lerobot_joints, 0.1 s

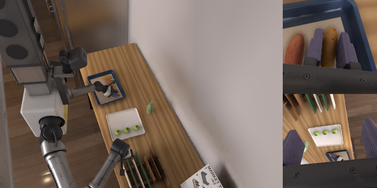R joints 68 74 -57 127 93 -98 133, 395 -347 1278, 5 7 -100, -99 -14 -6, 94. L joints -17 9 18 99 42 -39 144, 409 389 890, 80 -8 -60, -9 -100 0, 24. Torso joints 548. Base. Camera 361 -870 2579, 12 59 -80, 99 -14 5
{"right_j1.pos": 68.3, "right_j2.pos": 74.0, "right_j3.pos": -56.9, "right_j4.pos": 127.0, "right_j5.pos": 92.9, "right_j6.pos": -98.5, "right_j7.pos": 133.2, "right_grip.pos": 100, "left_j1.pos": -16.7, "left_j2.pos": 9.3, "left_j3.pos": 18.3, "left_j4.pos": 99.5, "left_j5.pos": 42.2, "left_j6.pos": -38.5, "left_j7.pos": 143.7, "left_grip.pos": 26, "t1.pos": 547.9, "forward.pos": 0.0, "left.pos": 0.0, "turn_left.pos": 0.0}

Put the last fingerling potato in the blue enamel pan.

{"right_j1.pos": 68.3, "right_j2.pos": 74.0, "right_j3.pos": -56.9, "right_j4.pos": 127.0, "right_j5.pos": 92.9, "right_j6.pos": -98.5, "right_j7.pos": 133.2, "right_grip.pos": 100, "left_j1.pos": -16.7, "left_j2.pos": 9.3, "left_j3.pos": 18.3, "left_j4.pos": 99.4, "left_j5.pos": 42.2, "left_j6.pos": -38.6, "left_j7.pos": 143.6, "left_grip.pos": 41, "t1.pos": 548.0, "forward.pos": 0.0, "left.pos": 0.0, "turn_left.pos": 0.0}
